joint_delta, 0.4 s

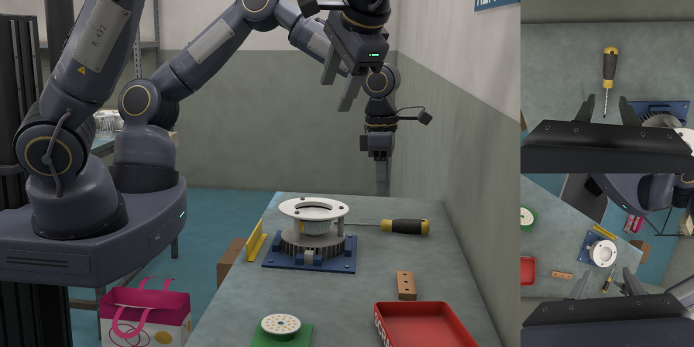R joints -15 35 -14 59 18 102 156, 501 -120 329, -28 47 -84, -43 72 55, 56. L joints -8 49 -4 73 -20 58 9, 592 172 101, 6 -1 -100, -11 -99 0, 44. Torso joints 505. Base. Camera 543 -1013 415, -17 95 -24, 98 18 0

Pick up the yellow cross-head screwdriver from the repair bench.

R492488494520531460565500 L500500500499500500500500
